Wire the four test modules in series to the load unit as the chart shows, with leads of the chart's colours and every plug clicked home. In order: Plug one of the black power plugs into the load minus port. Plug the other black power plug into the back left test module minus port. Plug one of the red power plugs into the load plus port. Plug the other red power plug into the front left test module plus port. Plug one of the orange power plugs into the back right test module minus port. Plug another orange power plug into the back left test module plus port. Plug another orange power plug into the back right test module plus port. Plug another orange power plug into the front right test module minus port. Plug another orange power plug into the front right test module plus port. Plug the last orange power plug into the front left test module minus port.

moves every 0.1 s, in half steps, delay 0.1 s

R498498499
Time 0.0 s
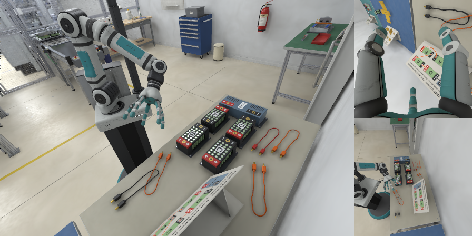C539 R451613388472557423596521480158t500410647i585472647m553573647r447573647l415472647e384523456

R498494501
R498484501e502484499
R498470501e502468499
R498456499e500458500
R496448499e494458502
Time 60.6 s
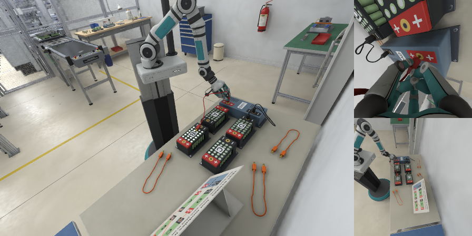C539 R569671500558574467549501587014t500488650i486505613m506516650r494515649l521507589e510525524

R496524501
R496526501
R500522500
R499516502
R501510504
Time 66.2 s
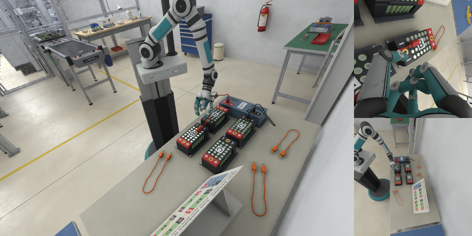C539 R517665454465570438412498547026t500468646i486505613m510513647r492512647l521507589e506526507

hold
R496498501500500500500
hold
hold
R496502486498504501500
R494510462499510502500
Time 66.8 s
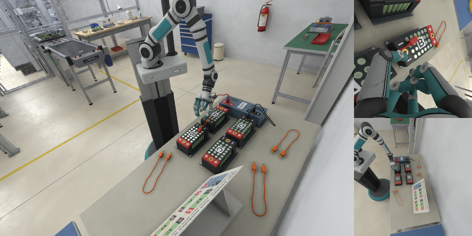C539 R517666454465571439413500550026t500468646i486505613m510513647r492512647l521507589e506526507

R494516446499512502500
R493518442498514501500
R487522450496510501500
R479526460495504503500
R480526472
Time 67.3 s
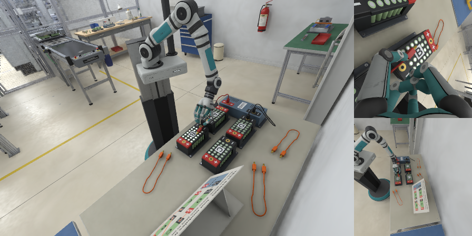C539 R515670441457569442419500559026t500468646i486505613m510513647r492512647l521507589e507533498

R489526482496500501500
R494520491496500501500
R499512496
R501506498
Rr498500501
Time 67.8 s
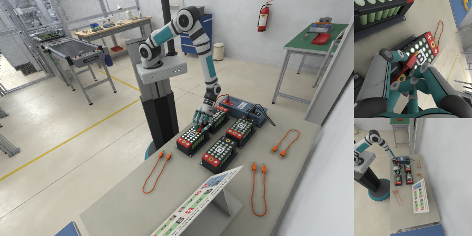C539 R513677436456567440420500559025t500468646i486505613m510513647r493512646l521507589e509540493

Rr496500502
Rr493500502
Rt500502500m499498500r493498502
R496500501t500515503m494492499r497498501
Rt500515503r508484491
Rt500519499
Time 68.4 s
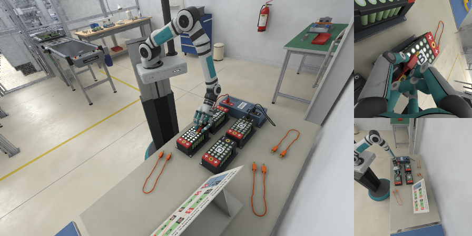C539 R513677436456567440419500559016t500476649i486505613m508510647r494509646l521507589e509540493

Rt500526491r508487491
Rt500533484r507488492
Rt500536479m494495496
Rt500536479m491488492
Rt500535478m491485491
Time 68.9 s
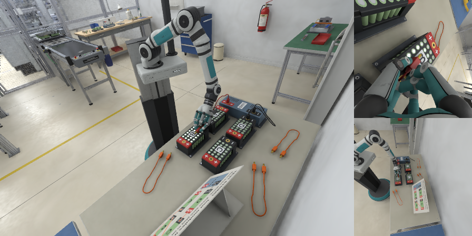C539 R513677435456567440419500559013t500485651i486505613m508513650r496512647l521507589e509540493

Rt500535477r506481489
hold
hold
R497476503500498494500
R498452507501496487500
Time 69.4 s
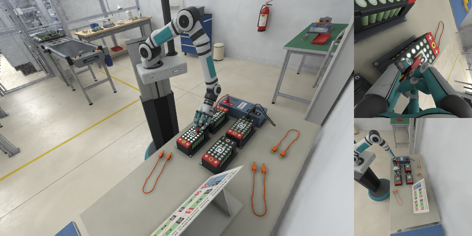C539 R513677436456567440419500559014t500487651i486505613m507515650r495514648l521507589e509540493

R506432515500498477500
R515428527504502468500
R530430544510502458500
R542440557515502448500
R557454574525504438500
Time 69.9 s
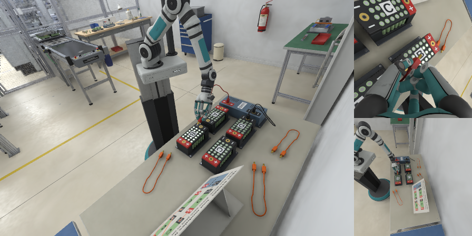C539 R519660443478579443422521559014t500487651i486505613m507515650r495515648l521507589e497521501

R568468588537504428500
R574482592548502430500
R572490585552500437500
R558494565545498449500
R542500549538498463500
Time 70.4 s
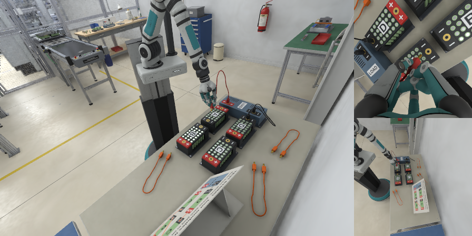C539 R539654466529592475442538573014t500487651i486505613m507516650r495515648l521507589e481507509

R532504543534498472500
R537510548538500471500
R548518556547500467500
R547530552550502470500
R529540534544504480500
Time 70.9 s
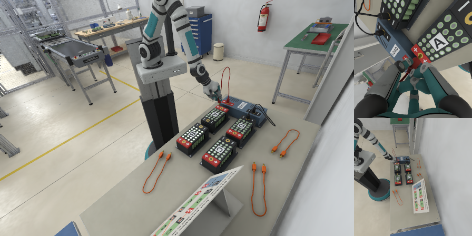C539 R552656480554584508451524584014t500487651i486505613m507516650r495515648l521507589e483510503

R512542515534506489500
R501538504527506491500
R498526501517504493500
hold
hold
